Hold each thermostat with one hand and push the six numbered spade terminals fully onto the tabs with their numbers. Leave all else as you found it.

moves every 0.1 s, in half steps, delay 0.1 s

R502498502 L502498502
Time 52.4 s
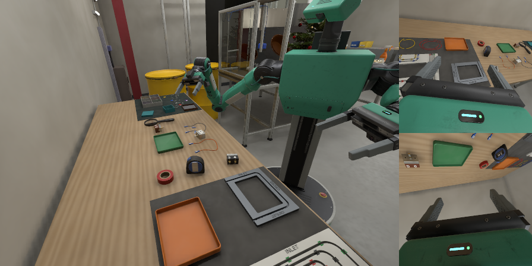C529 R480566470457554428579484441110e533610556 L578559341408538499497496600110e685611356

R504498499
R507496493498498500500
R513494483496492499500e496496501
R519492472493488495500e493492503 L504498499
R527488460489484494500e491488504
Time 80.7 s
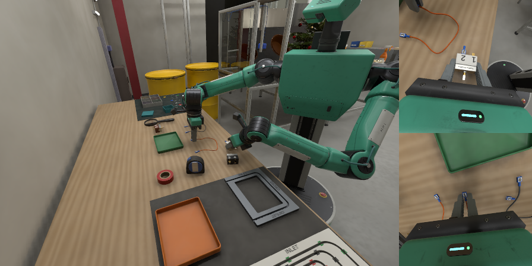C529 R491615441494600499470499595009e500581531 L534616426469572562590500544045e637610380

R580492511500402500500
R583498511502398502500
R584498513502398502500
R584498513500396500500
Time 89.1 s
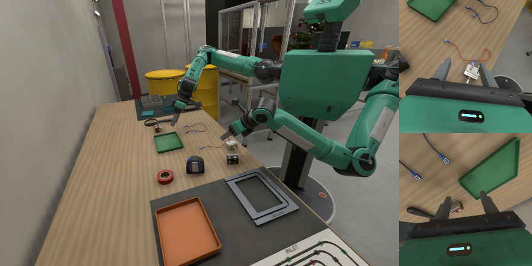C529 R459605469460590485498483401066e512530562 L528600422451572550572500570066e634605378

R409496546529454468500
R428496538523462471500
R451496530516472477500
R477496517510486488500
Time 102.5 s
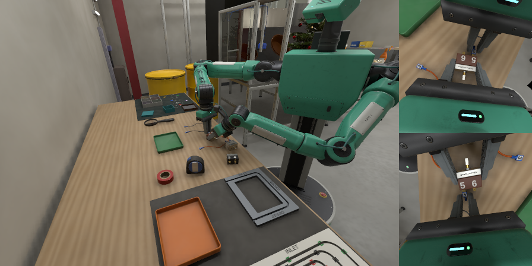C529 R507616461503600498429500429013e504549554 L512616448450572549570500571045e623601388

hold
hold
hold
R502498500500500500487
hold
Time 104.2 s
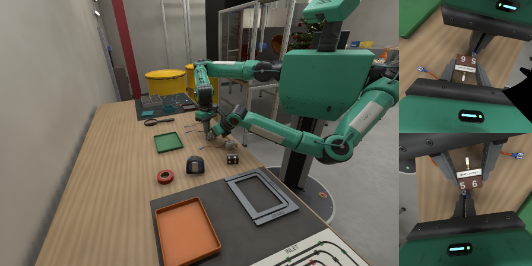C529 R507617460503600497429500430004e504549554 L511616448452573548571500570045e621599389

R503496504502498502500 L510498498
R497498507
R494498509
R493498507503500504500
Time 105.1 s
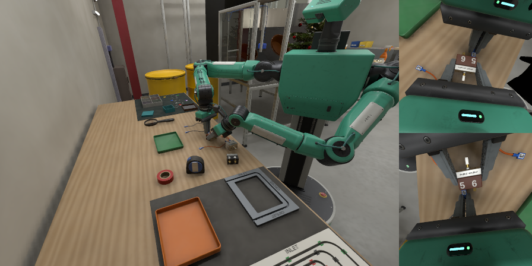C529 R507617461503600498429501429004e504549554 L511616449449571549570501572045e622601388

R506498497
hold
hold
hold
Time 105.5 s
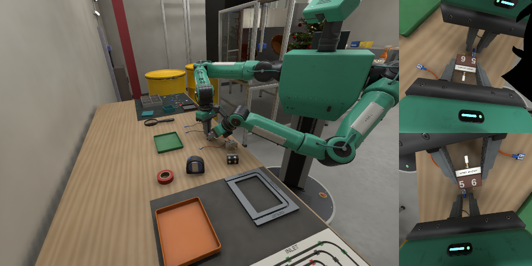C529 R507617460503600498429501429015e504550554 L512616448450572549570500571045e623601388

hold
hold
R497480507500504502500
R488462512499512504500
R474460513496532511500
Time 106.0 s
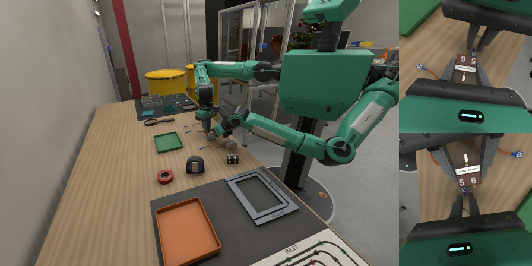C529 R506614461501600498428500431015e504549554 L512616448450572549570500571045e623600388

R462472513491554516500
R454486513485576519500
R450496514481590520503
R449502512480596512500
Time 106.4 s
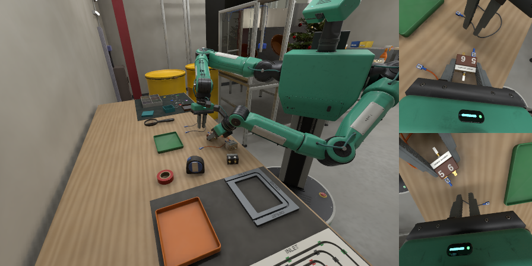C529 R497610464487599493406486468015e508532557 L512616448450572549570501571045e623600388

R447502512478600504500
R450502514481600496500
R454504517483600487500
R456506516490598480500
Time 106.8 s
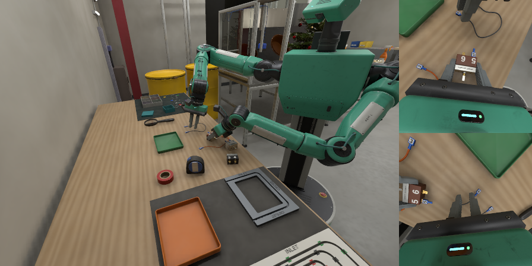C529 R486611467480598492410485540018e510527558 L512616448450572549570501571045e623600388

R460504516493592475500
R470504512497576476500
R478500510501556482500
R491500506500530490500
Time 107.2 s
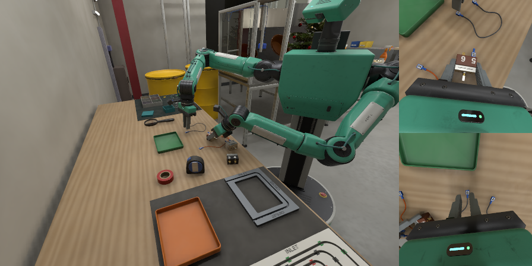C529 R478612470493600497448498586018e508533558 L512616448450572549570501571045e623600388

hold
hold
hold
R511516506500502500500
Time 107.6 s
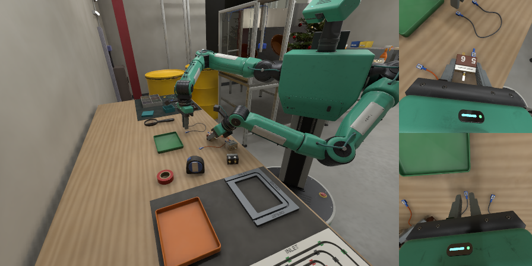C529 R477612470495600498456500590018e508534557 L512616448450572549570501571045e623601387

R520534510500506500500
R518538509500506500500
R509528504
R504514501
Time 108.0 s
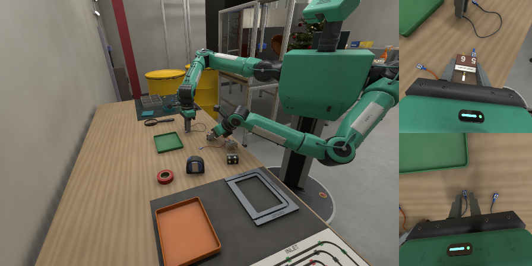C529 R480619472495600498459500591018e508534557 L512616448450572549570501571045e623601388

hold
R502500500500500500482
hold
hold
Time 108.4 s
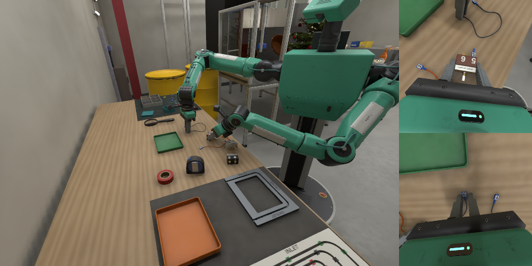C529 R480620472495600498459500591009e507535557 L512616448450572549570501571045e623600388

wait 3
R504480499500496502500
R508464499500486502500
R517458495500462500500
R524468489500436500500
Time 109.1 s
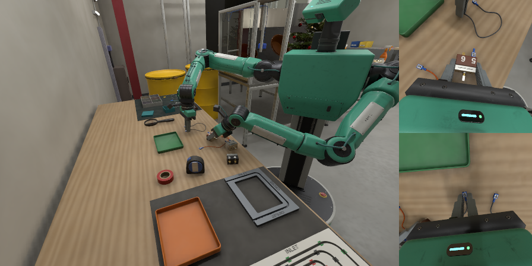C529 R480617471495600498455499589009e508533557 L512616448450572549570500571045e623600388

R530482484500414502500
R535492483500402502500
R537496483502398502500
R537496483502396502500
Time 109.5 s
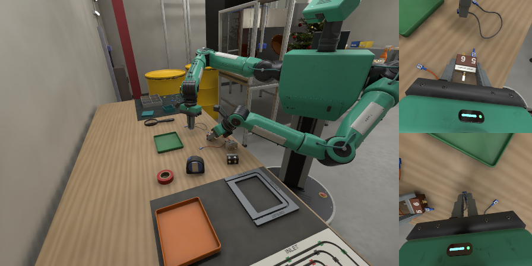C529 R486613468497600496414499551009e508532558 L512616448450572549570501571045e623600388

R537498483500396502500
R537498483500396500500
R537498483500400502500
R537500483500408502500
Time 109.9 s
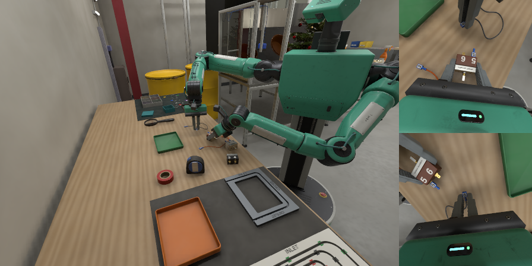C529 R493613464500600495403499477009e507537557 L512616448450572549570501571045e623600388

R535506481500430502500
R532510478500456500500
R525512479500480500500
R519510484
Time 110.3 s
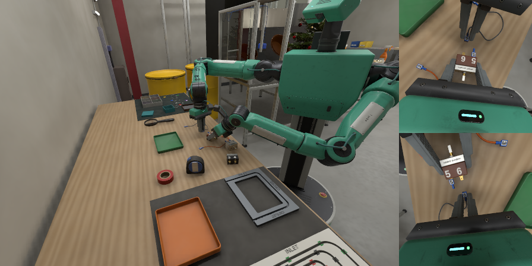C529 R500614460502600496427499432009e504548554 L512616448450572549570501571045e623600388

R511504492
hold
hold
hold
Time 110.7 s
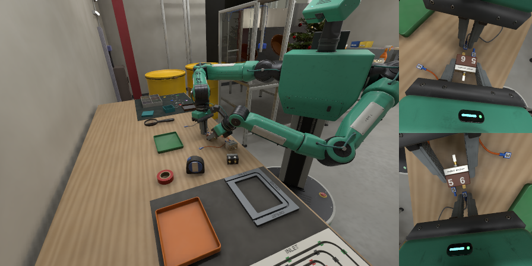C529 R502616458503600496429499430009e504554552 L512616448450572549570501571045e623600388

R504500497
R507500495502500502500
R509500492
R509498492
R507498495498500498500 L500498502
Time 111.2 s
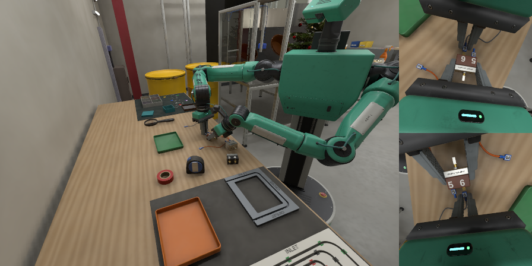C529 R503616457502600498429500430009e503557551 L512616448450572549570501571045e623600388

R507498495495500497500 L499498504
R509498494 L497498507
R511498494497500496500 L497498507
R507498497500500500500 L501498504
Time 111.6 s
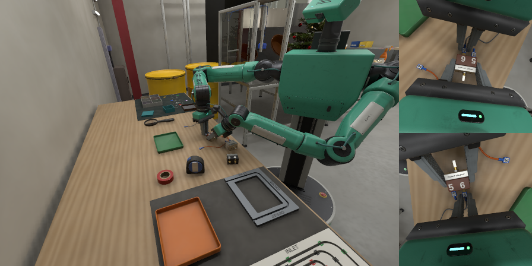C529 R503616456503600496428499430009e503558551 L512616448450572549570500571045e622600388

R504498501502500502510 L504498501
R503498504502500502504
hold
hold
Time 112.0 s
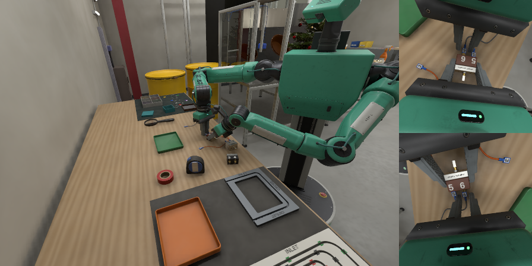C529 R504616456502600498428500430019e503559550 L512616448450572549570501571045e623600387

hold
hold
hold
R495500507
R492502512502500502500
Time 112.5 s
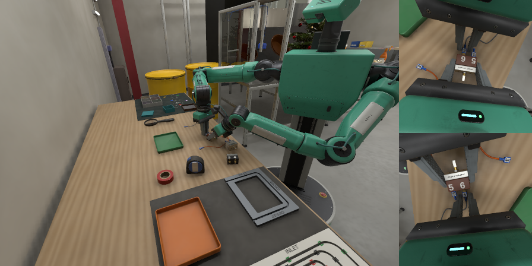C529 R503616456502600498428500430013e503559550 L512616448450572549570501571045e623600387

R494500509
hold
hold
R504498499500500500487
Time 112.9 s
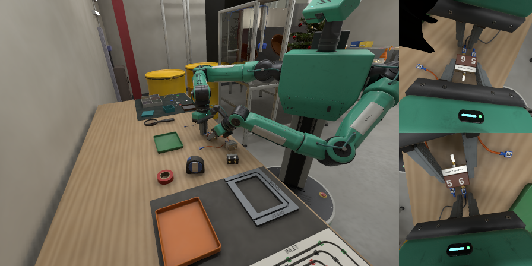C529 R502617458502600499428500430013e503557551 L512616448450572549570501571045e623600387

hold
hold
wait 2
R506498497497500496500 L499498504
R511498492495500495500 L495498507
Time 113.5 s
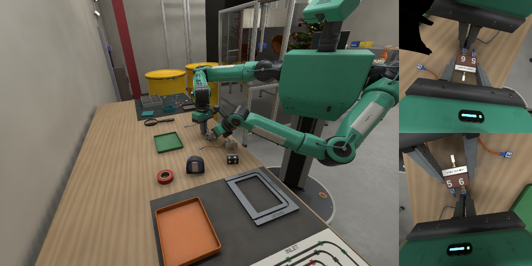C529 R502617457502600499428500430004e503557551 L512616448450572549570500571045e623600387

R514498489493500493500 L492498512
R520498486493500493500 L489498516
R520498486 L487498519
R522500486 L486498521
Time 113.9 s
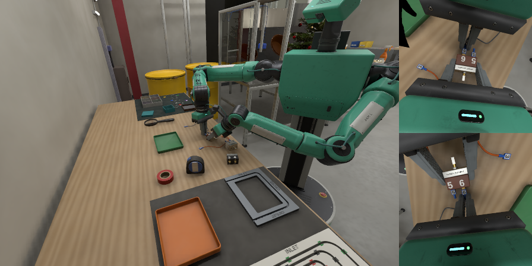C529 R502617457503600497428500431004e503557551 L511616448451573548570500571045e622600388

hold
L491498518
R513498495500498498500 L500498508
R508496500502498502500 L508498500
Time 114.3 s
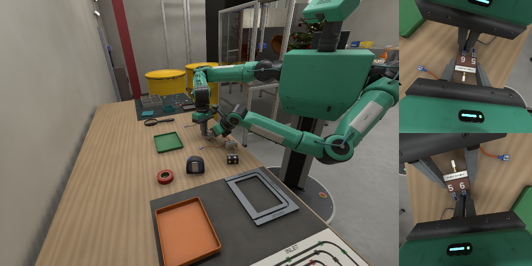C529 R503617456503600497427500431004e503558551 L511616448451573548570500571045e621599388

R501496506502498502500 L508498499
R496498509502500502500 L506498499
R494498509
hold
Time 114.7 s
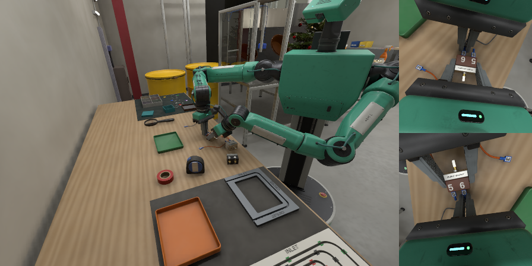C529 R503617456503600498428500430004e503558551 L511616449450571549570501571045e622600388

hold
hold
R500498502503500504511
R502498500 L507498493500500498518
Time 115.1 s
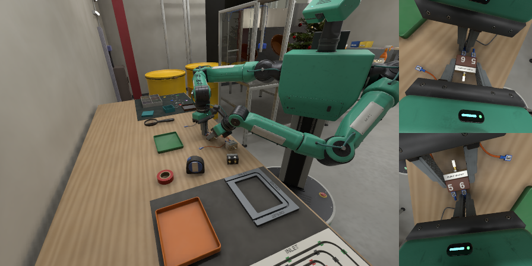C529 R503617457503600498428501431004e503558551 L511616449450571549570501571045e622600388

R502498500500500502500
R504498499
hold
hold
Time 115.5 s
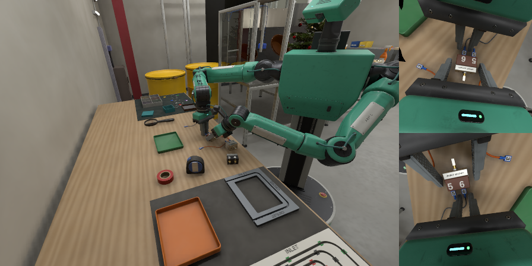C529 R503617456502600498428500430015e503559550 L512616448450572549570500571063e623600387

hold
hold
Re504526497
Re506540497
Re507550495
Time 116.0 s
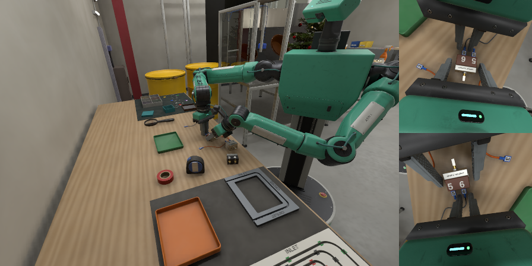C529 R503616456502600498428500430015e503561550 L512616448450572549570500571063e623600387

Re507552497
Re511560492
hold
R502498502e505524495
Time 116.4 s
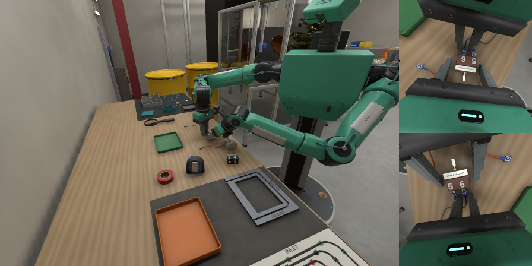C529 R503617456502600498428500430015e505571550 L512616448450572549570500571063e623600387

Re502510498
hold
hold
R495478507500504502500 L509480494
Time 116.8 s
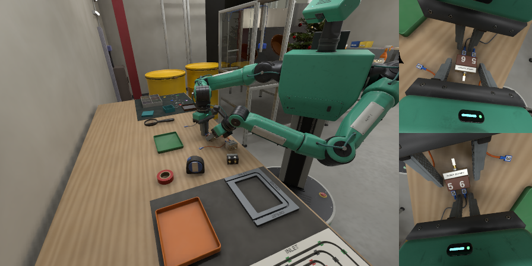C529 R503617456502600498428500430015e505574549 L512616448450572549570500571063e623600387

R488460514499510504500 L518462486500498500500
R481458520494530511500e507464525 L521452474499486496500
R476466525489550518500e520500533 L522456465502472491500
R471476528484570523500e534550530 L518468454506448487500e512502486
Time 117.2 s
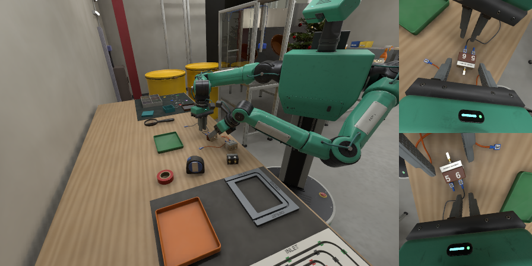C529 R500610459496600496419494442015e506568552 L515609444449573546565499576063e624598384

R466484533481584526503e544582526 L516484444508426480504e513510493
R464488535476594523500e542564527 L515492440514414479500
R466488537472598515500e540546527 L515496438518408478500e502492487
R468488537471598506500e531524525 L517498438520408478500e495468474
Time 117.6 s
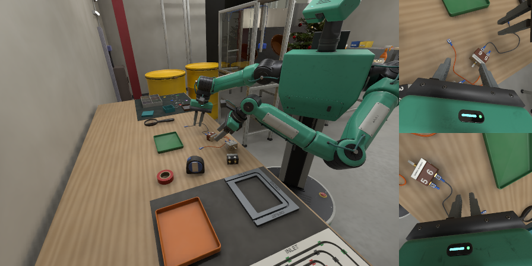C529 R492607466474596490403474502018e514581559 L518606432440577522517485597067e626600381

R470488536471598495500e524516520 L519498437522408475500e490446467
R473490538475600484500e510490519 L521500441526408475500e484452483
R475492539479598477500e501476514 L522498443525410473500e478452490
R477492539486596470500e490460512 L524500445522412467500e472442493
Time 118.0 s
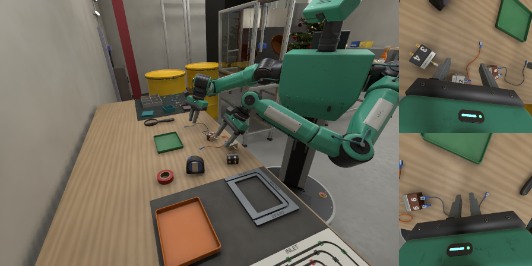C529 R486605474472596492430485570018e519584564 L522606419449586498450472582067e625592376

R483492538492594467500e485452509 L526498446520412464500e468422492
R488492531496580470500e486456503 L529498448515412462500e466402490
R492494522499560476500e489474498 L529498448509414460500e466392494
R496496513501534485500 L526496456503430465500e468402504
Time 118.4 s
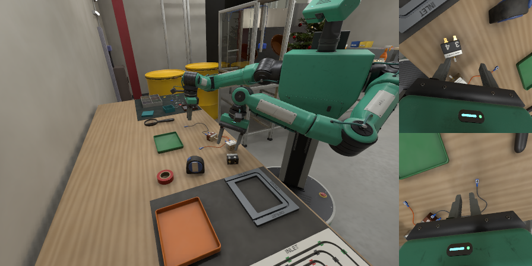C529 R482604481490600499482499598018e518576566 L527606408478596486406483531067e620577374

R499496506 L520494468501448473500e475422509
R502496502500502500500 L515494481499470486500e487456507
Le493484505
L504498499500498498500
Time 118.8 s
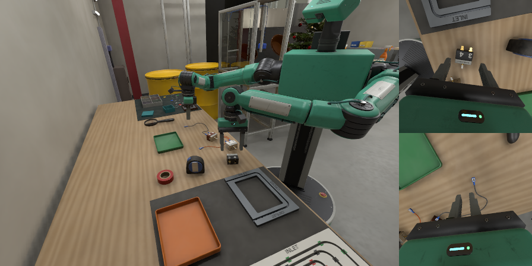C529 R481604482494600500493499600018e517575565 L530605402499598483400499499067e615560374

hold
hold
L505518495500500502491
L506536491
